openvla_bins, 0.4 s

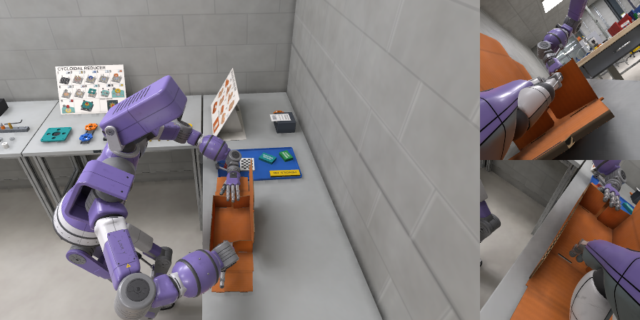R -64 401 1207, 0 83 55, -1 -55 83, 96, tips 15 -36 106, 21 130 107, 4 131 108, -13 131 104. L -42 192 1517, 2 100 3, -2 -3 100, 30, tips 56 -103 74, 27 -143 97, 4 -153 102, -18 -146 96. Base. Camera 1093, 0 -78 -62

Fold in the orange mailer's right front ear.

105 163 83 128 128 128 255 128 128 128 128 128 128 128 128 128 128 128 128 128 128 128 128 128 128 40 128 128 128 127 127 127 128 128 128 127 129 128 128 128 128
